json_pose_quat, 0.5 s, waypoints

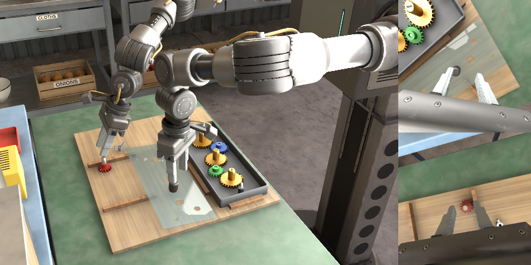R 726 -98 90, 42 4 -91, 9 -100 0, 37. L 560 100 112, 1 0 -100, 71 70 1, 46. Base. Camera 772 912 791, -26 -79 -56, -95 31 0
{"right": {"position": [0.726, -0.098, 0.090], "rotation": [0.010, -0.975, -0.044, -0.216], "gripper": 0.037}, "left": {"position": [0.560, 0.100, 0.112], "rotation": [0.002, 0.385, 0.923, 0.003], "gripper": 0.046}, "base": [0.000, 0.000, 0.000]}

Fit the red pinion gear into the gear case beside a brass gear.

{"right": {"position": [0.725, -0.097, 0.049]}, "left": {"position": [0.565, 0.068, 0.089], "rotation": [0.065, 0.201, 0.977, 0.018]}}
